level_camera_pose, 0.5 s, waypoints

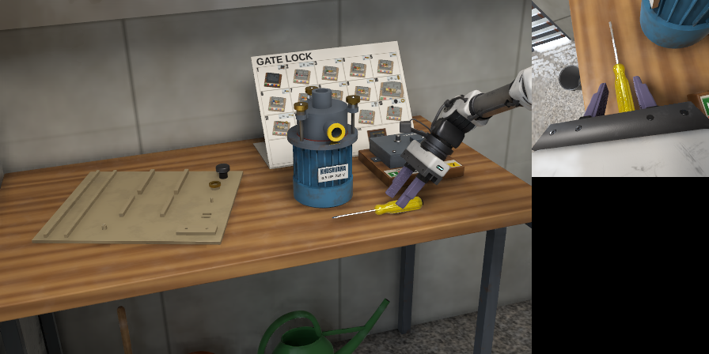R 258 624 1244, -61 78 -14, -23 -1 97, 45. Base. Camera 663, -2 41 91, 100 5 0
R565656561439578486477499597045 B500500500

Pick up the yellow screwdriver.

R564661561439578486477500597045
